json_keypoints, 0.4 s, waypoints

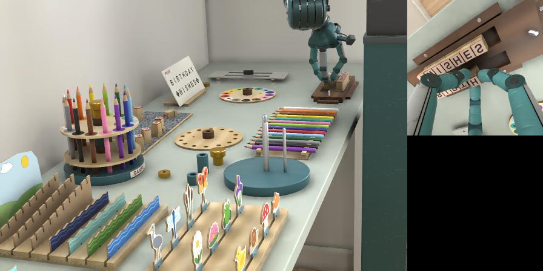R 64 -285 45, -4 -8 -100, 89 45 -7, 15, tips 0 -17 152, 12 7 152, -15 9 152. Base. Camera -179 1640 515, 30 -90 -31, -95 -29 -6
{"arm": {"points": [69.2, -275.3, 164.9, 48.7, -293.5, 46.7, 80.0, -277.5, 44.1], "thumb": [0.0, -16.5, 151.9], "index": [11.9, 6.9, 151.6], "middle": [-15.1, 8.7, 152.0]}, "base": [0.0, 0.0, 0.000]}

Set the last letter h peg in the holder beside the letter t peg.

{"arm": {"points": [63.2, -286.2, 161.1, 53.1, -296.7, 41.5, 71.4, -287.4, 40.9], "thumb": [-1.0, -7.5, 148.1], "index": [7.8, 3.8, 149.1], "middle": [-5.2, -2.2, 145.3]}}
